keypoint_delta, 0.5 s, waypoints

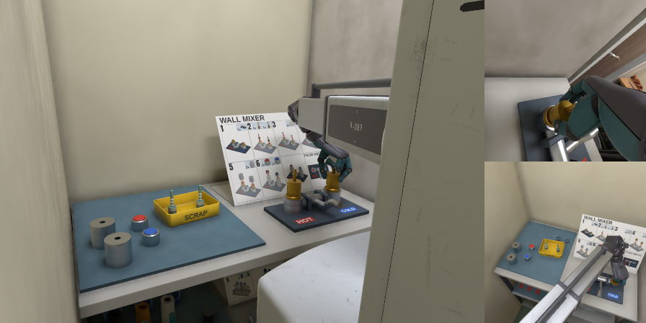R 292 333 999, 0 100 2, 94 1 -35, 33, tips 15 23 122, 24 70 123, 6 71 123, -8 28 66, -17 31 57. Base. Camera 433, 1 28 96, 100 -2 0

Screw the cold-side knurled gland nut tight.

R500501502500500506501499486t501499500i500502500m500502500r500500501l500500501
